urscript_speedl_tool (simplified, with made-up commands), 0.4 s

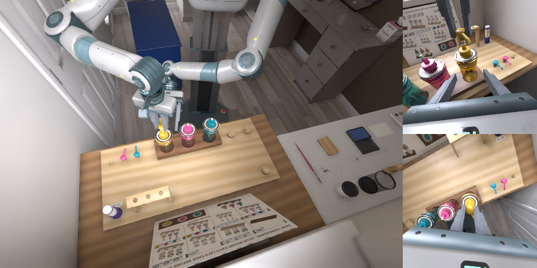R -122 606 375, 1 100 0, -96 0 28, 24. L -120 711 434, -7 53 -84, -100 1 8, 82. Base. Camera 1656, 5 87 49, 100 -5 0

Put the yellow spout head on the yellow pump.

right: speedl(in_tool([-0.002, 0.001, 0.018, 0.00, 0.00, 0.00]), a=5)
right: rq_move(254)
left: speedl(in_tool([0.000, 0.000, 0.000, 0.00, 0.00, 0.00]), a=5)
left: rq_move(92)
set_base([0.000, 0.000, 0.000])
